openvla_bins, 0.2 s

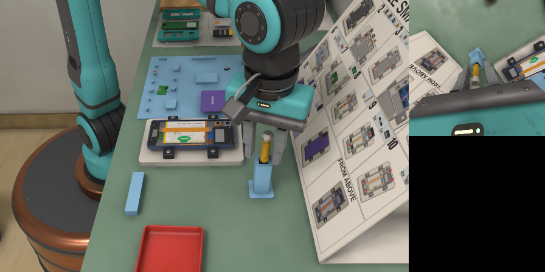R 91 25 594, 3 75 66, -91 -24 32, 32. Camera 1364, -3 -75 -66

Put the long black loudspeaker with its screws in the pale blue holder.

128 123 124 128 128 128 75
